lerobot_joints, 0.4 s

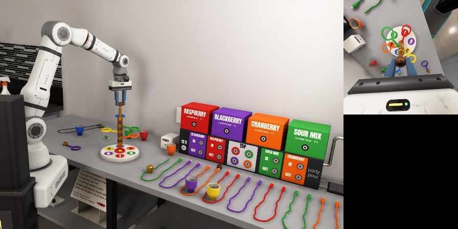R joints 40 16 99 0 64 -72, 445 -320 1155, 1 0 -100, -54 84 -1, 27. Torso joints 558. Base. Camera -1110 -522 1518, 97 -5 -26, -4 -100 5
{"j1.pos": 39.9, "j2.pos": 16.2, "j3.pos": 99.0, "j4.pos": 0.3, "j5.pos": 64.3, "j6.pos": -72.4, "grip.pos": 24, "t1.pos": 557.6, "forward.pos": 0.0, "left.pos": 0.0, "turn_left.pos": 0.0}

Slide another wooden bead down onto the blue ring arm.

{"j1.pos": 39.9, "j2.pos": 17.6, "j3.pos": 101.5, "j4.pos": 0.3, "j5.pos": 60.5, "j6.pos": -72.4, "grip.pos": 1, "t1.pos": 557.6, "forward.pos": -0.1, "left.pos": 0.0, "turn_left.pos": 0.0}
